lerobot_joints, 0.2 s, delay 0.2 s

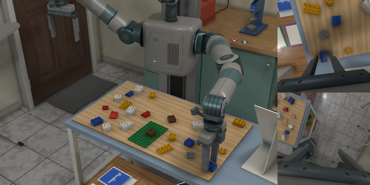R joints -5 126 31 105 -48 100 -150, 421 -431 270, 0 0 -100, 0 -100 0, 128. L joints 104 26 -113 30 -70 92 -104, 799 423 33, 0 0 -100, -96 28 0, 50. Torso joints 531. Base. Camera 1887 648 1009, -78 -36 -52, -41 91 -3
{"right_j1.pos": -5.2, "right_j2.pos": 126.0, "right_j3.pos": 31.3, "right_j4.pos": 104.6, "right_j5.pos": -48.4, "right_j6.pos": 100.4, "right_j7.pos": -149.5, "right_grip.pos": 100, "left_j1.pos": 103.8, "left_j2.pos": 26.5, "left_j3.pos": -112.7, "left_j4.pos": 30.3, "left_j5.pos": -69.7, "left_j6.pos": 92.5, "left_j7.pos": -104.3, "left_grip.pos": 39, "t1.pos": 530.8, "forward.pos": 0.0, "left.pos": 0.0, "turn_left.pos": 0.0}

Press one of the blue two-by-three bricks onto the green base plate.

{"right_j1.pos": -5.2, "right_j2.pos": 126.0, "right_j3.pos": 31.3, "right_j4.pos": 104.6, "right_j5.pos": -48.4, "right_j6.pos": 100.4, "right_j7.pos": -149.5, "right_grip.pos": 100, "left_j1.pos": 103.4, "left_j2.pos": 26.9, "left_j3.pos": -112.6, "left_j4.pos": 31.1, "left_j5.pos": -69.8, "left_j6.pos": 91.7, "left_j7.pos": -103.9, "left_grip.pos": 39, "t1.pos": 530.8, "forward.pos": 0.0, "left.pos": -0.1, "turn_left.pos": 0.0}
